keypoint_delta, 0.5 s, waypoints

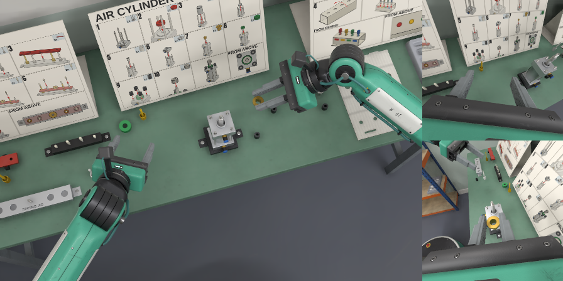R 107 1140 452, -82 56 -15, -19 -1 98, 24. L -182 1182 357, 19 57 80, 97 0 -23, 70. Camera 1373, 0 95 30, 100 0 0

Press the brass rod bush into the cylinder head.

R418521483495500523504500476 L499500500
